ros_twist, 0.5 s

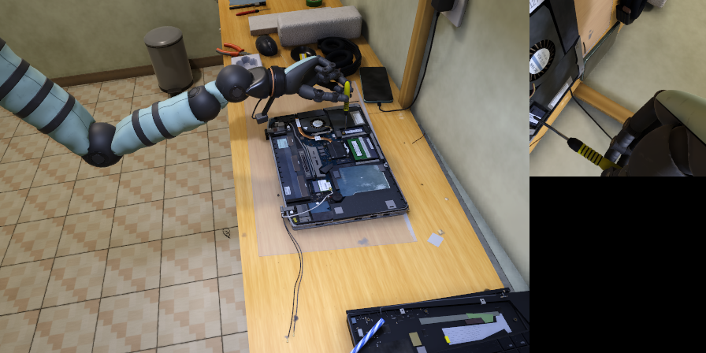R 710 -3 126, 83 -53 -18, 54 84 -3, 4, tips 16 36 124, 21 55 125, 5 54 125, -12 43 56, -28 40 51. Base. Camera 495 -667 610, 2 69 -73, 99 -12 -8

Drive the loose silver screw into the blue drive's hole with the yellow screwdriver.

twist: {linear: {x: -0.002, y: -0.003, z: -0.001}, angular: {x: 0.01, y: 0.01, z: 0.74}}
gripper: {position: 0.000}
thumb: {thumb_x: 0.000, thumb_y: 0.000, thumb_z: 0.000}
index: {index_x: 0.000, index_y: 0.000, index_z: 0.000}
middle: {middle_x: 0.000, middle_y: 0.000, middle_z: 0.000}
ring: {ring_x: 0.000, ring_y: 0.000, ring_z: 0.000}
little: {little_x: 0.000, little_y: 0.000, little_z: 0.000}
cmd_vel: {linear: {x: 0.000, y: 0.000}, angular: {z: 0.000}}
